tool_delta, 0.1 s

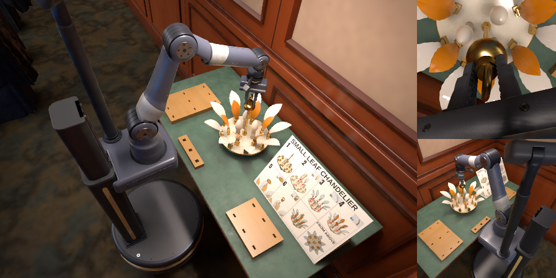R 198 835 897, 0 100 0, -97 0 23, 25. Base. Camera 1096, 1 78 63, 100 -1 0

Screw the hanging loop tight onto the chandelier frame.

R500501501500500551485 B500500500
